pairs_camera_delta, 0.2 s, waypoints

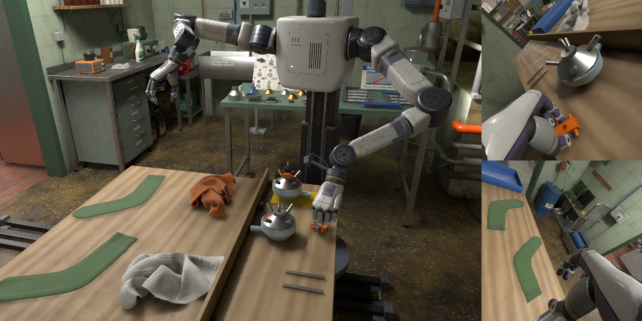R -278 -221 1322, 1 91 41, -91 18 -38, 43, tips 15 18 125, 23 76 125, 7 76 125, -10 40 66, -22 40 59. L 244 200 1123, 2 91 41, 54 -35 76, 8, tips 15 -28 124, 16 -58 126, 6 -44 72, -10 -40 64, -21 -39 57. Base. Camera 662, -2 -91 -41

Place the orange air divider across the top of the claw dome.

R: position x=+0 y=+0 z=+0 grip=-1 thumb thumb_x=+0 thumb_y=+0 thumb_z=+0 index index_x=+0 index_y=+0 index_z=+0 middle middle_x=+0 middle_y=+1 middle_z=+0 ring ring_x=+0 ring_y=+0 ring_z=+0 little little_x=+0 little_y=+0 little_z=+0 | L: position x=+0 y=+0 z=+0 grip=-8 thumb thumb_x=+1 thumb_y=-15 thumb_z=-4 index index_x=+2 index_y=+14 index_z=-5 middle middle_x=+0 middle_y=+0 middle_z=-3 ring ring_x=+0 ring_y=+0 ring_z=-3 little little_x=+1 little_y=-1 little_z=-3 | base forward=+0 left=+0 turn_left=+0.0
